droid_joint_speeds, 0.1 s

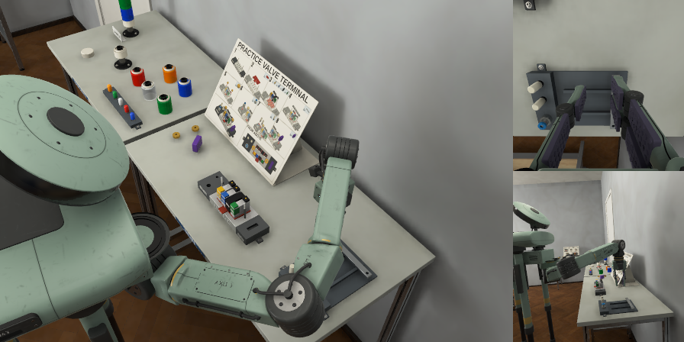R joints 58 104 -75 104 -72 100 -48, 694 -34 128, -1 1 -100, 99 12 -1, 32. Torso joints 584. Base. Camera 152 -645 1115, 33 62 -71, 88 -47 1

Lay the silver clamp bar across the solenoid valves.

[0.03, -0.21, -0.25, -0.31, -0.30, -0.12, -0.43, 0.73, 0.000, 0.000, 0.000, 0.00]
